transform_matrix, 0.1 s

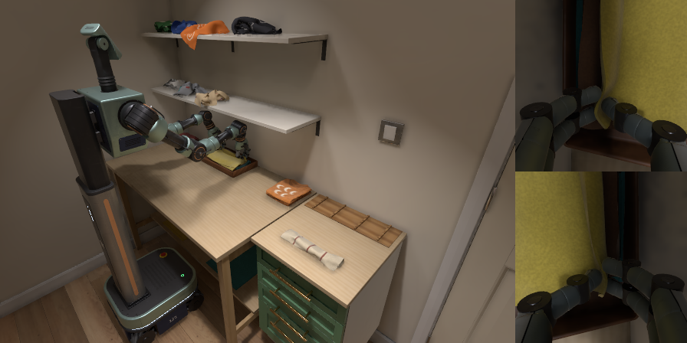R 685 -102 65, 28 22 -93, 96 0 29, 0, tips 0 -7 143, 12 9 145, -12 10 146. L 684 118 64, 28 -22 -93, -96 0 -29, 1, tips 0 9 144, 12 -8 145, -12 -10 146. Base. Camera -334 -1316 816, 60 64 -48, 72 -69 -3
right matrix: -0.070 0.957 0.283 0.685 0.974 0.004 0.225 -0.102 0.214 0.292 -0.932 0.065; gripper: 0.000; thumb: 0.000 -0.007 0.143; index: 0.012 0.009 0.145; middle: -0.012 0.010 0.146
left matrix: -0.064 -0.958 0.281 0.684 -0.976 0.001 -0.219 0.118 0.209 -0.288 -0.934 0.064; gripper: 0.001; thumb: 0.000 0.009 0.144; index: 0.012 -0.008 0.145; middle: -0.012 -0.010 0.146
base: 0.000 0.000 0.000

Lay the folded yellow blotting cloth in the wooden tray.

right matrix: -0.057 0.965 0.258 0.690 0.978 0.002 0.208 -0.103 0.200 0.264 -0.944 0.062; thumb: 0.000 0.008 0.135; index: 0.012 -0.003 0.140; middle: -0.012 -0.005 0.139
left matrix: -0.051 -0.966 0.254 0.689 -0.978 -0.003 -0.209 0.118 0.203 -0.259 -0.944 0.061; gripper: 0.000; thumb: 0.000 -0.007 0.135; index: 0.012 0.005 0.139; middle: -0.012 0.005 0.139
